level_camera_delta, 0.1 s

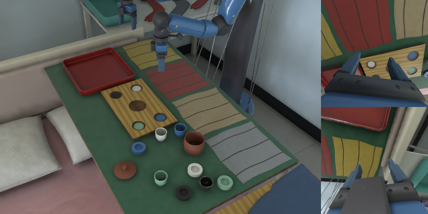R -160 939 1691, 0 100 0, -78 0 62, 79. L 18 943 1339, 0 100 0, 9 0 -100, 79. Base. Camera 1097, 1 67 74, 100 -2 0

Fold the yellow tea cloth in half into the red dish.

R509505508500484500498 L500504529501517500498 B500500500
